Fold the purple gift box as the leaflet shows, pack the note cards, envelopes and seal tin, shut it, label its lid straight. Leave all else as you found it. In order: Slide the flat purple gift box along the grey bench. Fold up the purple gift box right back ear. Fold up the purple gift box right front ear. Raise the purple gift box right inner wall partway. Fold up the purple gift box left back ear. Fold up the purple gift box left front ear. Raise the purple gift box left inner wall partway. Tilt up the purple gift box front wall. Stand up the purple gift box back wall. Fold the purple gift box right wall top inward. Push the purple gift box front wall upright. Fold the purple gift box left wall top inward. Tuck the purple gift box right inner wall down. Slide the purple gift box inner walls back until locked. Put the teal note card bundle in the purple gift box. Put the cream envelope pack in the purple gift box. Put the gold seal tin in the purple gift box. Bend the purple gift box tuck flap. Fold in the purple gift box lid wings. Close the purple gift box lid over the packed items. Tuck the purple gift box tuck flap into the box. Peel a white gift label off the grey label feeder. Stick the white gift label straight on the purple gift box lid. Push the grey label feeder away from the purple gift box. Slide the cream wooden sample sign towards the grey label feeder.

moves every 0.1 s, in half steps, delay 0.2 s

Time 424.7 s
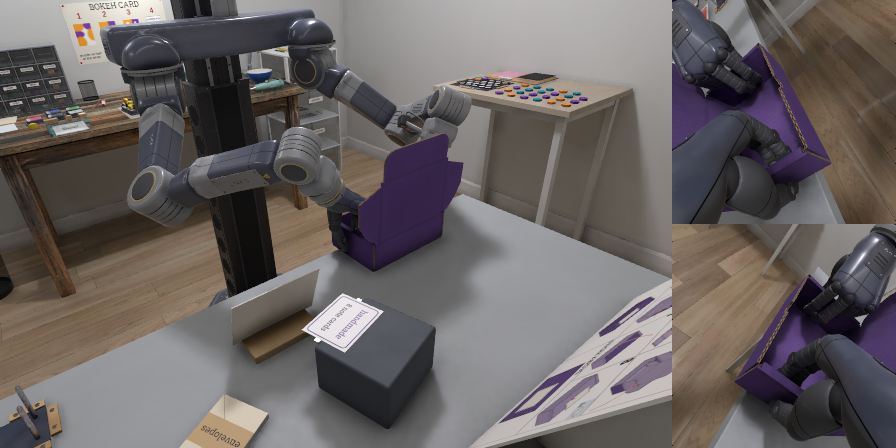C530 R501611425498600496578504563003t516537623i524556624m507555623r490543554l478542551e415584427 L535612452509600503576491564006t513466623i522446623m506445623r491457553l478458550e543589533

hold
hold
R495518498506506504500t503527488i497490496m498489495 L504522498504500509500t503485496m500499500
R494510496505510502500t502523490i498493497m498491496 L506512498t503486496i500500499
R497508488505510502500t502520492i498494498m499492497 L511504491502500510500
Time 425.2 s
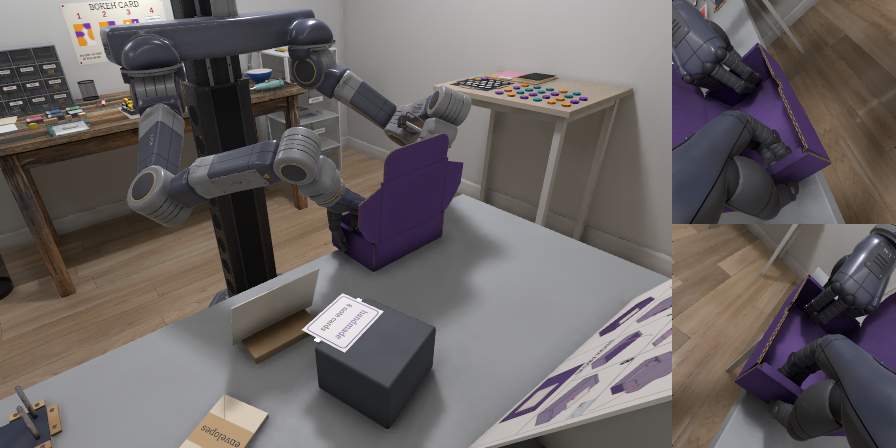C530 R501611425498600496578504563004t516537623i524556624m507555623r490543554l478542551e415584427 L535612452510600503576491564006t514466623i522446623m506445623r491457553l478458550e543589533

R504504479505510502500t502517494i499495499m500493497 L518500482502500510500t502487496r499500502
R517504463t502516495i499496499 L528502467t502488496i500501500
R528506452503506501500t502515495m500494497 L535504458502500506500t503487496i500503500m500502500
R533508448t501514495i500496498 L539504454
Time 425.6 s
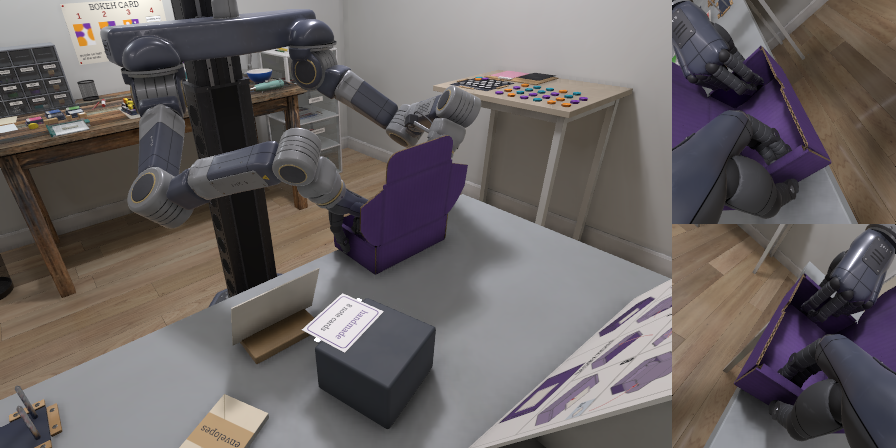C530 R503611420497600498581503558005t515536624i523556625m506556624r490544555l478542551e416582427 L538611447506600503578494562006t514465623i523444623m506443623r490456555l478458551e543586529

R532508446503504501500t501510497i500497499m500496498 L541504451t502491497i500503499
R529508449503504501500t500504499i500499500m500498500 L539506452t500497499i500501499m500500499
R524510458t500499500i500501500m500501500r500500501 L535506458501500502500t500501500i500499500m500499500
R511510474t500498500i500502500m500502500r500500501 L524506475t500502500i500497500m500497500
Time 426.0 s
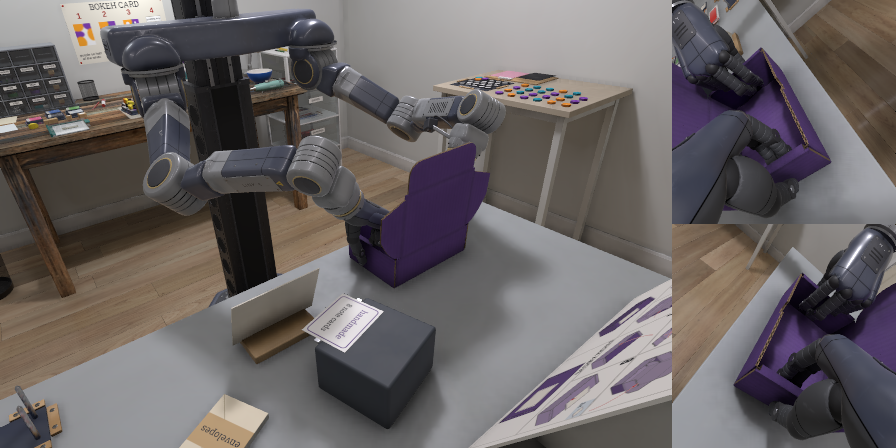C530 R510611411497600499582503557006t515536624i523556624m506556624r490544555l478542551e424577427 L545611438505600503579494562006t514465624i523445624m506444623r490456555l478458551e543580521

Rt500497500i500504500m500503500r500500501 Lt500503500i500496500m500496500
R496510495t500496500i499505500m500504500r500500501 Lt500504500i500496500m500496500
Rt500494500i500507500m500507500r500500503l500499501 Lt500503500
Rr500498505l501498505
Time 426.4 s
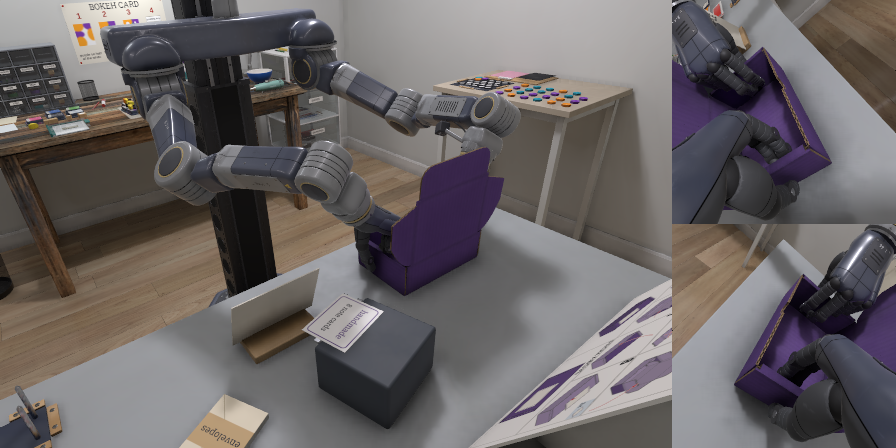C530 R513611407498600499582503557011t515533624i523559625m506559625r490544556l478542551e430572428 L548611433505600503579495561012t514468624i523441624m506440623r490456555l478458551e541574514

R495506498t500496500i501504501r500496510l500499504 L503502503t500503500i500497500m500497500r500501501l500500501
R495482498503502501500t500493500i501507501m500507501r499497508l500499503 L503482503500498504500t501507500i500492501m500492501r500502505l500502504
R495456498504502498500t500496500i501504500m500505500r499498511l500500502e498474490 L503458503i500491502m500492502r500503508l500501503
R496434500505502496500t500489500i500511500m500512500r499499506 L502436504497500503500t501505501m500494502r500501504l501502505
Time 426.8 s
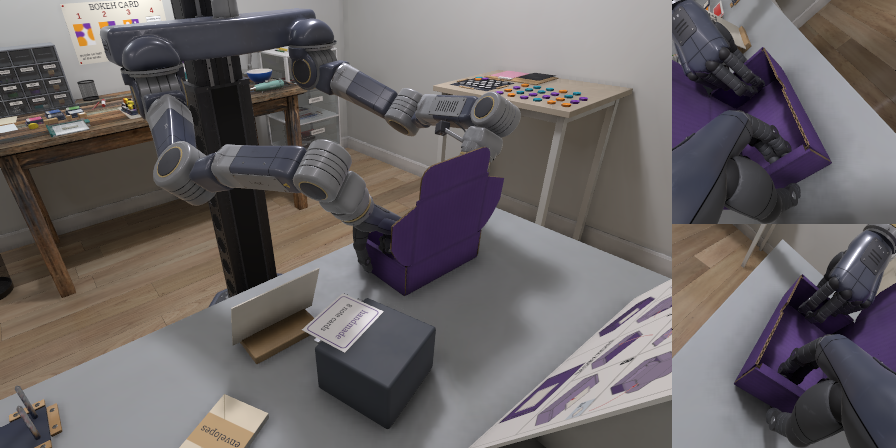C530 R512610407498600499583502556023t515528624i523566625m506566625r491541561l478540555e429572428 L549611433505600503579495561019t514471624i523438624m506437623r490457556l478458551e541574514

R487428501503504497500t500490500i500510500m500510500r500500502l500500502 L499428509495498504500t501504501i500495501m501495501r500502504l501500503
R478434500504516494500r500500498 L502432516494486507500t501509501i500490500m501490501r500501503l500500503e518482518
R471444499505528491500l500500502 L507440523494476507500m500491500l500500502
R460450503505532491500 L509448533494470507500t500506500m500494500r500500502
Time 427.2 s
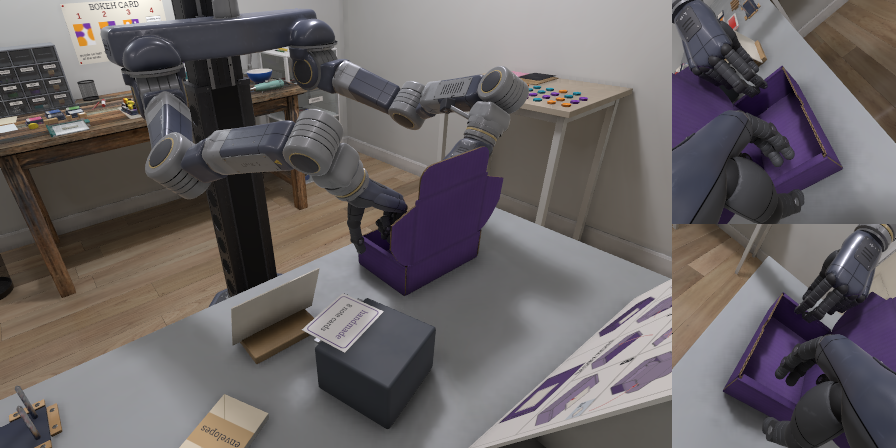C530 R511596406500600501585499553046t514517624i524577625m507578625r490540568l478540557e428567426 L550598434501600501578499563035t515478625i523429626m506429625r490460563l478460556e542569514

R446452511504530494500l501500501 L506452547494468507500r500500502l501500501
R430456524503526497500 L498454570495472504500l501500501
R416460538500522500500e420522494 L490458588498478501500
R414462544501520502500l500499501 L486460598500478500500
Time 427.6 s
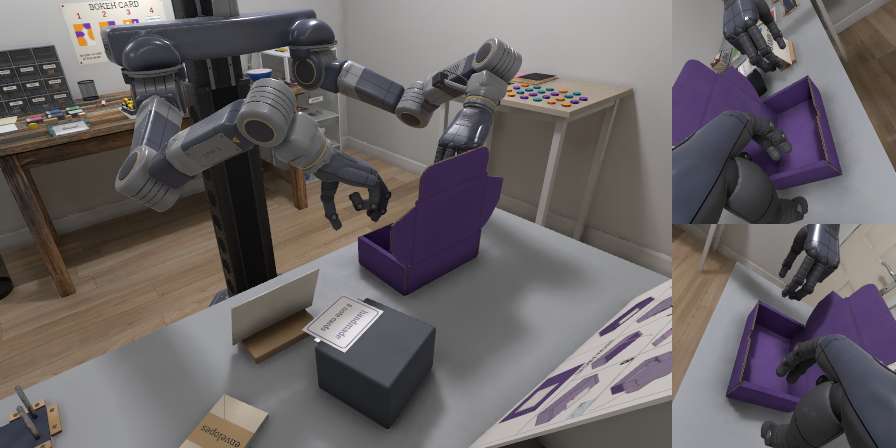C530 R499584408507600503595492530050t514514624i524579625m507579625r490540566l478540559e410573422 L551585445497600495560506580050t515485625i523421626m506421625r490460566l479460558e549574529

R425468539501516502500 L485464595500480500500l500501501e511522569
R456482524500510500500 L489478558500488500500
L495494519
R498502501
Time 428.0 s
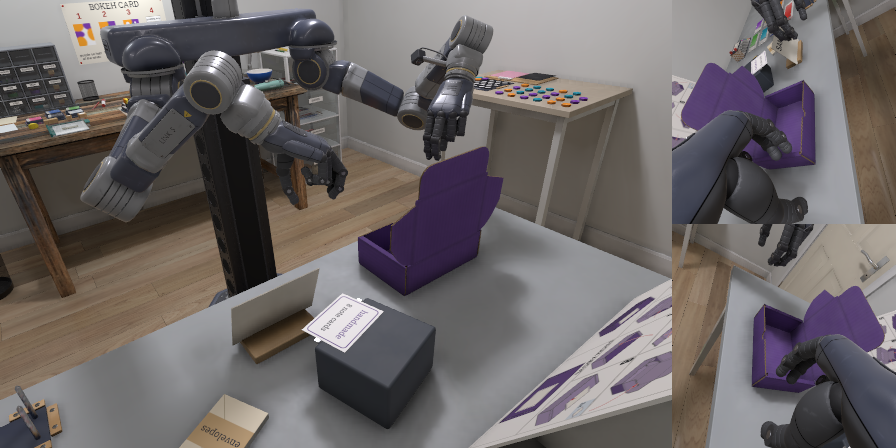C530 R484578416507600502598492518050t515514624i524579625m507579625r490540566l478539560e397576422 L548578463498600494548506588050t515486625i523421626m506421625r490460566l479461559e551579543

R500500500
hold
hold
R497498503 L497498503
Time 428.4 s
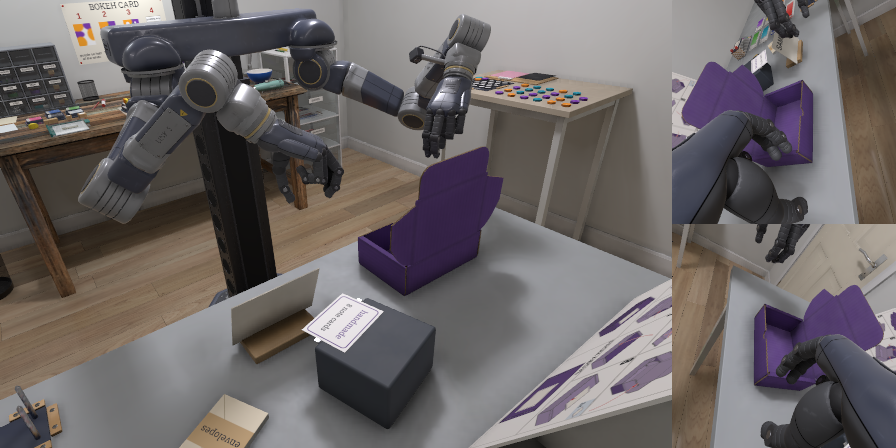C530 R484578415507600502598493518050t515514624i524579625m507579625r490540566l478539560e397576422 L549578463498600494548506588050t515486625i523421626m506421625r490460566l478461560e551579542

R497498503 L498498505
hold
R498498501 L499498503
hold
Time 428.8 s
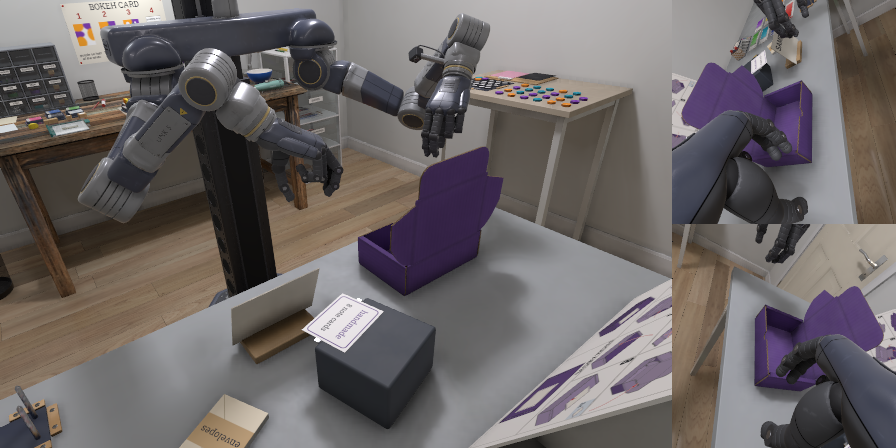C530 R484578416507600502598493518050t515514624i524579625m507579625r490540566l478539560e397576422 L548578463498600494548506587050t515486625i523421626m506421625r490460566l478461560e551579543

hold
R499498503 L498498501
R499490503e502488499 L498488501e501488497
R499476503e502474499 L499474503e501474497
R498462501e504462498 L499462503e501462497
R496450502e506456498 L499452503e502454495
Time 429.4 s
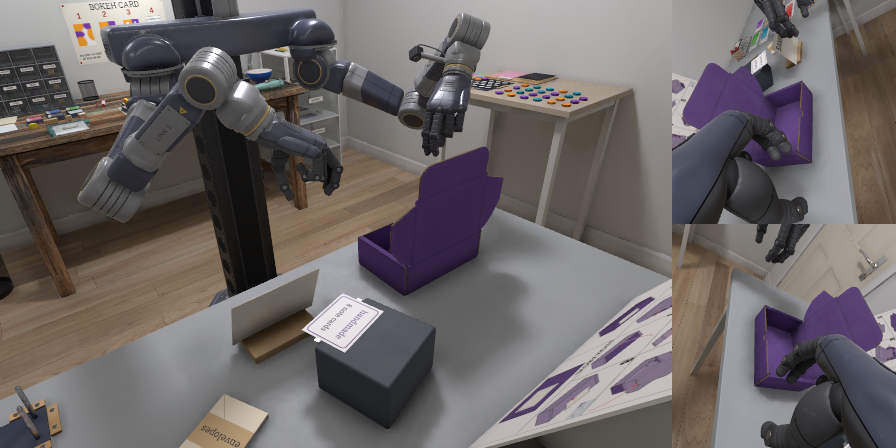C530 R484577416507600502598493518050t515514624i524579625m507579625r490540566l478539560e397575422 L548577463498600494548506587050t515486625i523421626m506421625r490460566l478461560e551578543

R498454501e506458498 L498454501e500456496
R498460501e504460500 L498460501e498460496
R499458503e503458501 L498460501e499458498
R499454503500500500500e502454499 L498456501e499456498
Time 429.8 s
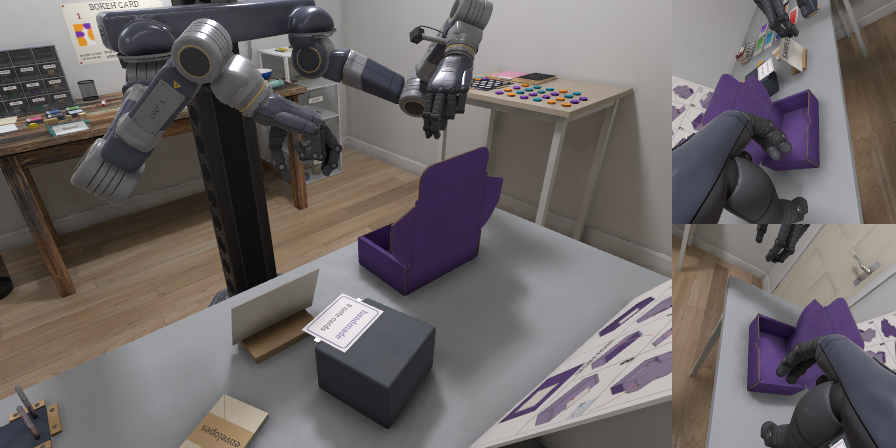C530 R484567416507600502598493518050t515514624i524579625m507579625r490540566l478539560e397566421 L548567463498600494548506587050t515486625i523421626m506421625r490460566l478461560e552569542

R498456501e502456499 L497454503e501456497
R498460501e502460499 L497458503e501458497
R498462501e502462499 L498462501e499460498
R499460503e503460501 L500462500e498460496
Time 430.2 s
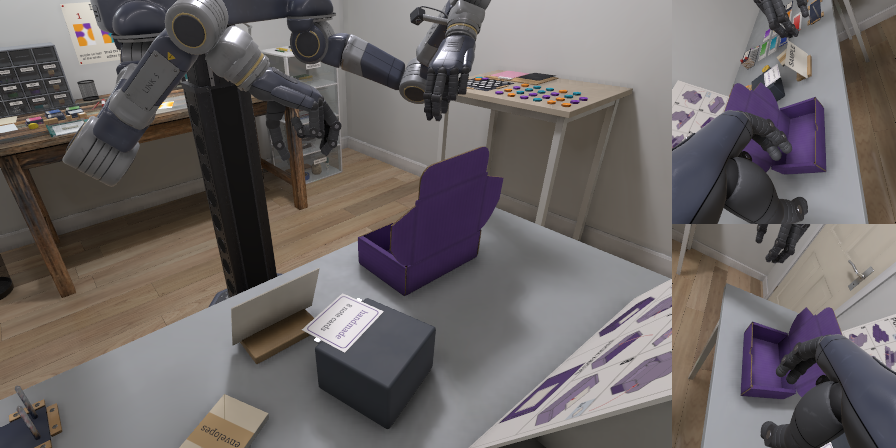C530 R484558416507600502598493518050t515514624i524579625m507579625r490540566l478539560e397557421 L548558463498600495548506587050t515486625i523421626m506421625r490460566l478461560e552559542

R499462503e501460502 L499462503e499460498
R499470503e499466503 L497470503e498466501
R498484501 L498484501e498480501
L498496501
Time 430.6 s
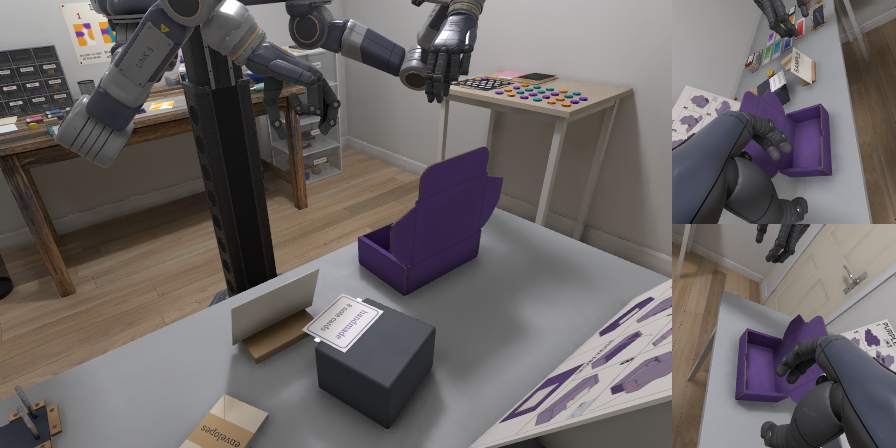C530 R484549416507600502598493518050t515514624i524579625m507579625r490540566l478539560e397548422 L548549463498600495548506587050t515486625i523421626m506421625r490460566l478461560e551551542

R498500501
hold
hold
hold
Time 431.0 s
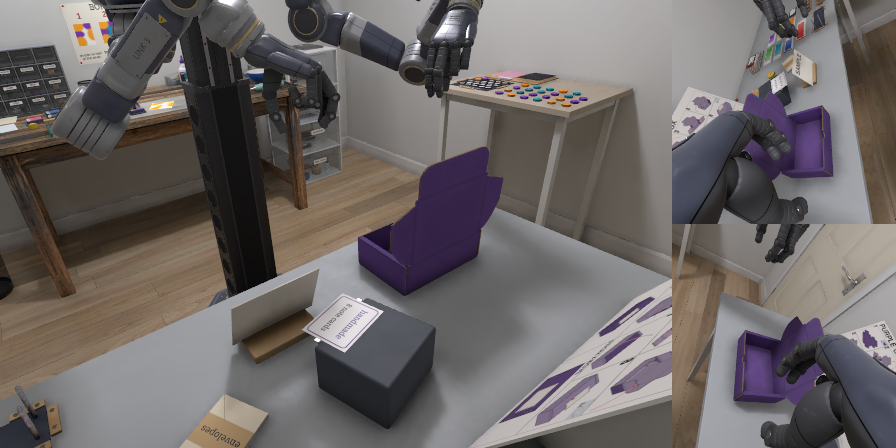C530 R484548416507600502598493518050t515514624i524579625m507579625r490540566l478539560e397546422 L548548463498600495548506587050t515486625i523421626m506421625r490460566l478461560e551549543

Rt500499500i500502500m500501500
Rt500492502i499510502m499506501r500499505l501500502
Rt500483501i498516501m499515501r499505531l502496516
Rt501477499i498521499m498522500r498535553l499514541
Rt501481497i498514498m498521499r499565547l493547545
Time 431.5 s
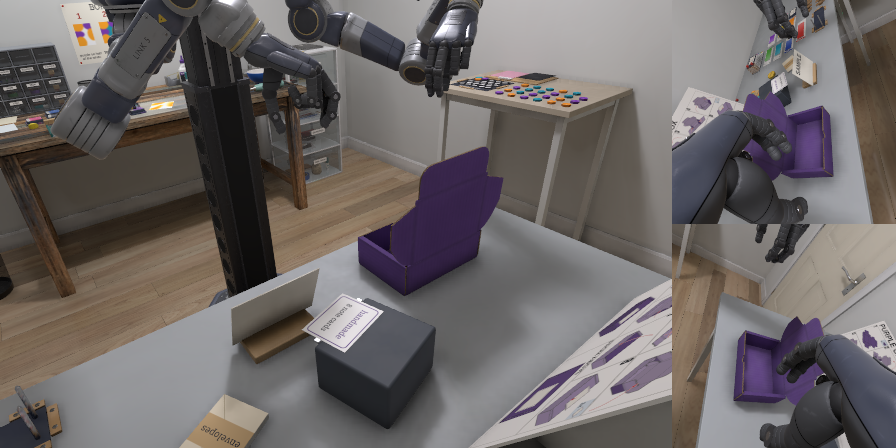C530 R484548416507600502598493518060t514510625i523586627m506583626r490539569l479538561e397546422 L548548463498600494548506587050t515486625i523421626m506421625r490460566l478461560e551549543

Ri499510498r500561524l492564527
Rr498531504l493550504
Ri500503499r499512498l500522495
Rr499505499l500509495
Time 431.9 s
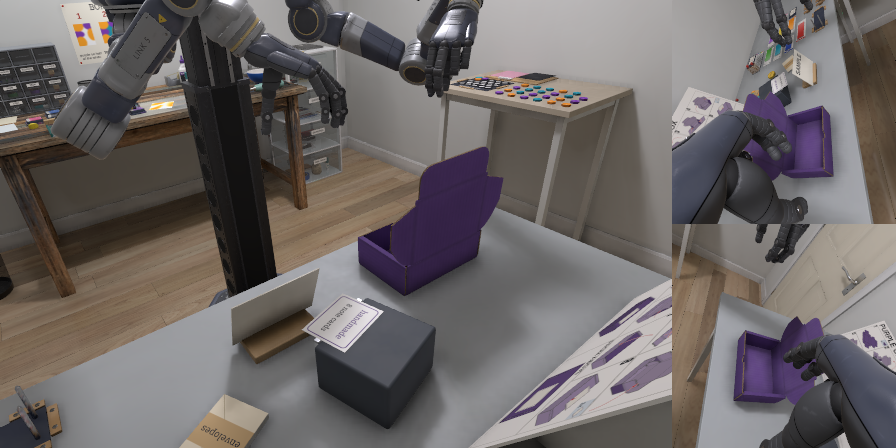C530 R484548416507600502598493518096t515488623i521605625m504606625r488601622l472595607e397546422 L548548463498600494548506587050t515486625i523421626m506421625r490460566l478461560e551549543

B501499501
B507496504
Rr500501500 B516490509
Rl500501500 B525484515
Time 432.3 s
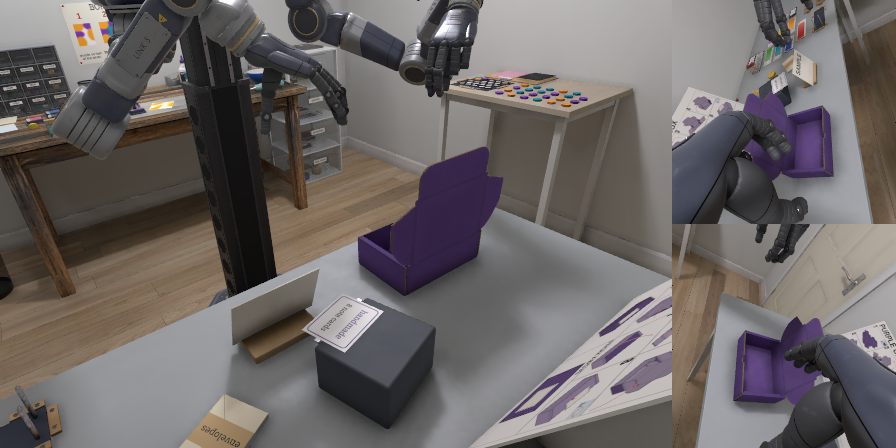C530 R484547415507600502598493519096t515488623i521606624m504606625r488606621l472604602e398546420 L549547463498600494548506588050t515486625i523421626m506421625r490460566l478461560e551549542

B534479520
B541475523
B546472526
B550470529
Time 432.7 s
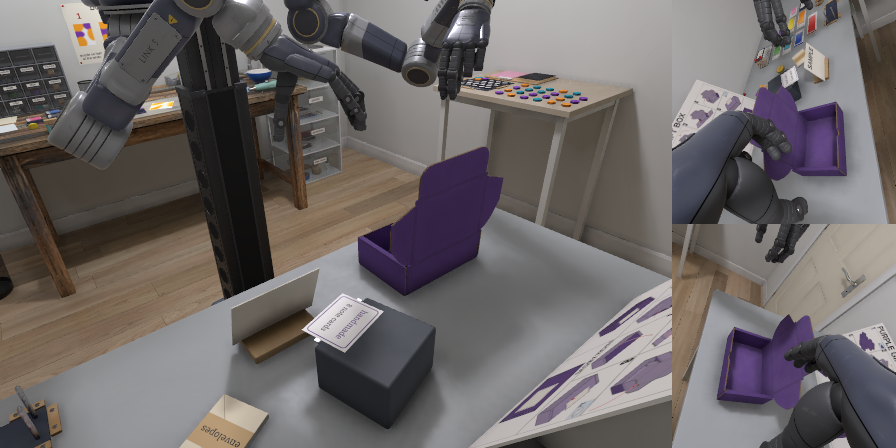C530 R492548404507600503597493523096t515488623i521606624m504606625r488607621l471605602e403546409 L554548455498600494544506590050t515486625i523421626m506421625r490460566l478461560e552548536

B552469531
B553469531
B551470530
B548471528
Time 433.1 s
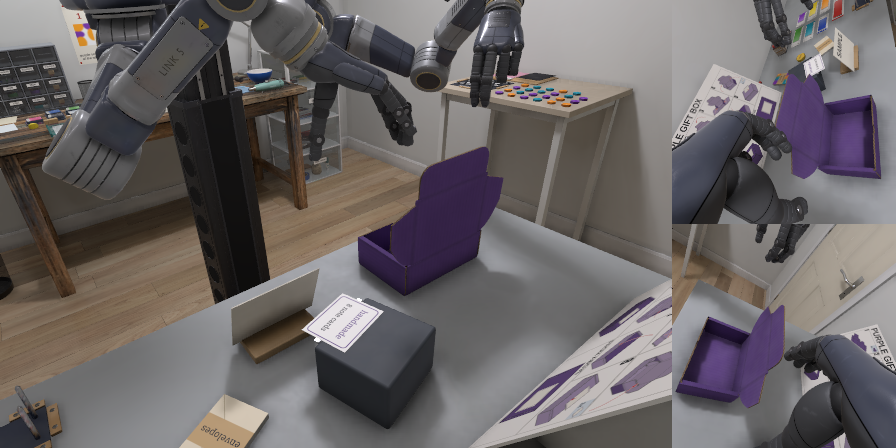C530 R507548384506600503594493532096t515487623i521606624m504606625r488607621l472604602e418546382 L564548441499600494535506593050t515486625i523421626m506421625r490460566l478461560e555549522

B543474525
L496496506500500500500 B538477521
B530482517
B521487513
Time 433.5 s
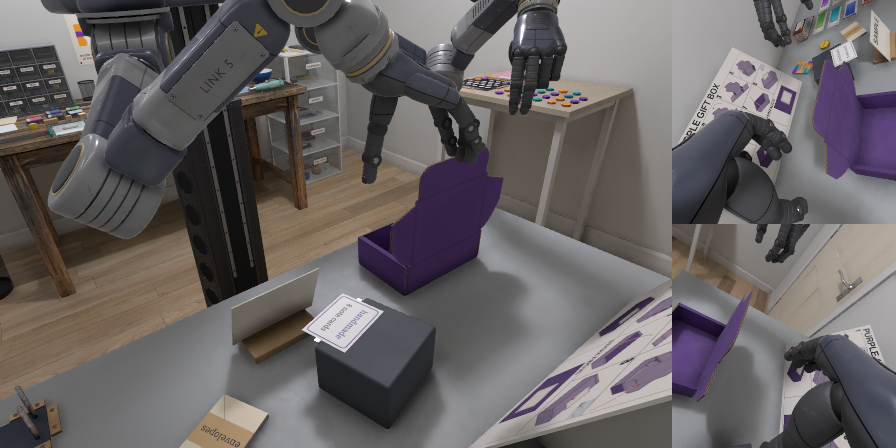C530 R523548366506600504591493540096t515487623i521606624m504606625r488607621l472604602e437546352 L575548427499600494527506596050t515486625i523421626m506421625r490460566l478461560e560549506

B512493508
hold
L499498507
hold
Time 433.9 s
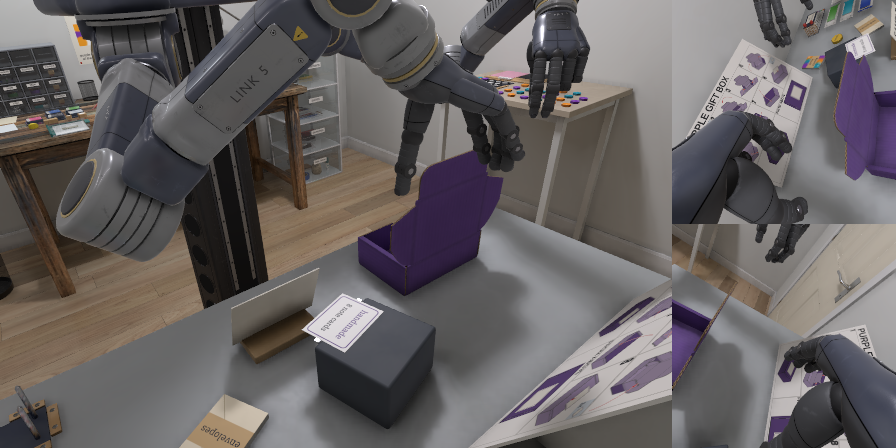C530 R529548361506600504590493543096t515487623i521606624m504606625r488607621l472604602e443546345 L579547424499600495524506597050t515486625i523421626m506421625r490460566l478461560e561548502

hold
hold
hold
hold
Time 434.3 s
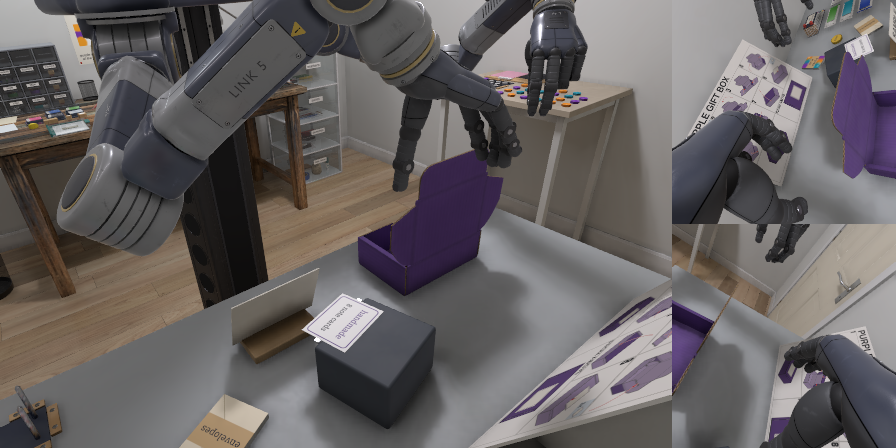C530 R528547362506600504590493543096t515487623i521606624m504606625r488607621l472604602e443546346 L579547425499600494524506597050t515486625i523421626m506421625r490460566l478461560e561548502

hold
hold
R488520466498502501500t500509502i500491501m500495500r500495500l501497502
R478542429499504503500
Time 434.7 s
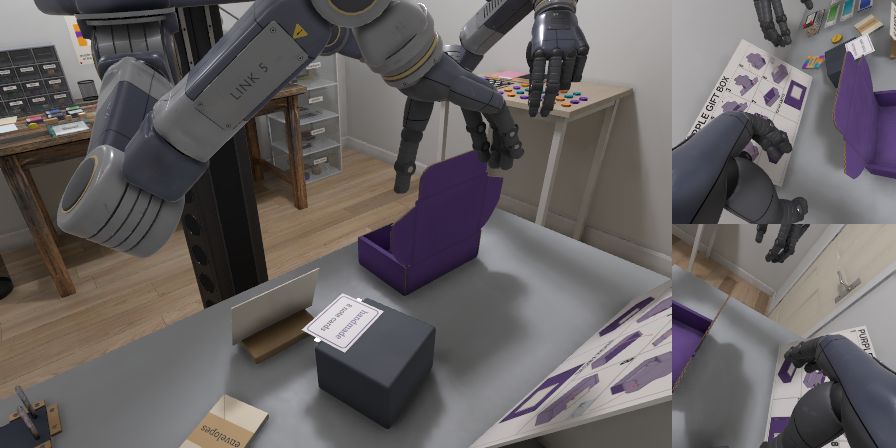C530 R529547362506600504590493543096t515487623i521606624m504606625r488607621l472604602e443546346 L579547424499600494524506597050t515486625i523421626m506421625r490460566l478461560e561548502

R472550414499506503500m500495500r500495500l500497502
R472548416498506501500m500495500r500495500l500497501
R473546418498506501500t500505501i500498501m500499501l500497502
R474548420497506503500t499500500i500501500m500497500e480502498
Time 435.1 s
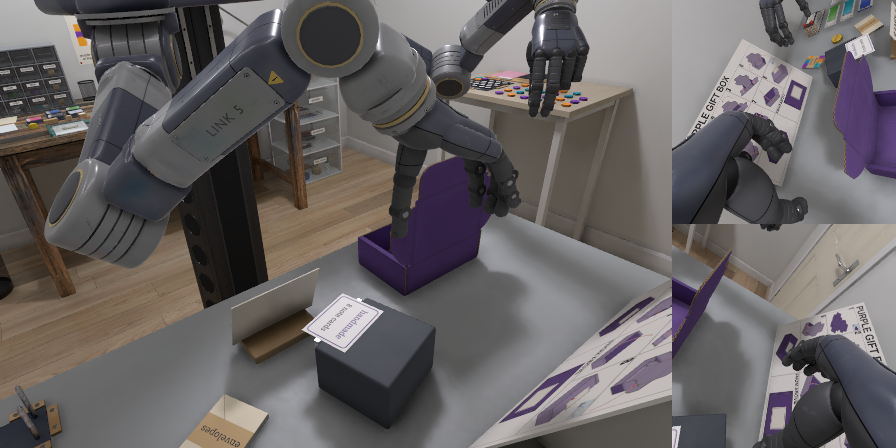C530 R524558345505600503592495539088t515496625i521597625m504600625r488601621l472601604e437550346 L579548424499600494524506597050t515486625i523421626m506421625r490460566l478461560e561548502

R475550422497504503500t500499500i500501500
R476552425496504502500i500501500
R479552437498504501500
R483550447
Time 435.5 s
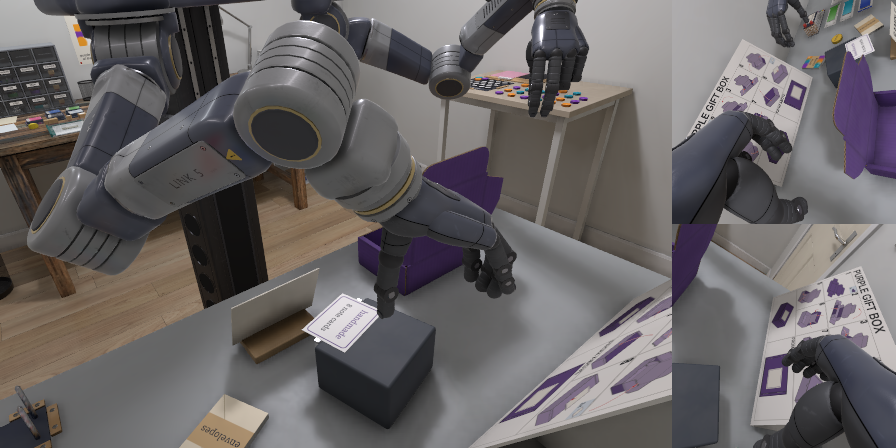C530 R519567329503600502593497537086t515497625i521597625m504598625r488598621l472598606e433551346 L579548424499600494524506597050t515486625i523421626m506421625r490460566l478461560e561548502

R486552456498502501500
R487554462
R487556462
R487556462
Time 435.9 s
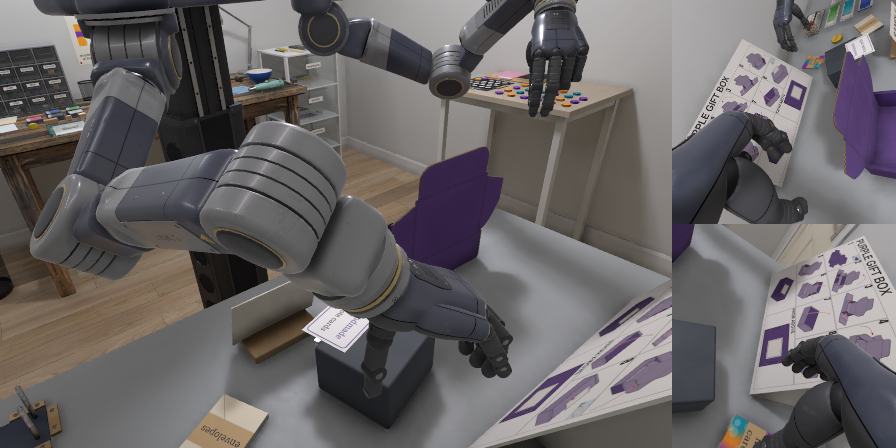C530 R516579318502600501594498535087t515496625i521597626m504598625r488598621l472598605e432553347 L579548424499600494524506597050t515486625i523421626m506421625r490460566l478461560e561548502

R488556464
R488552466e511496500
R492532480
hold
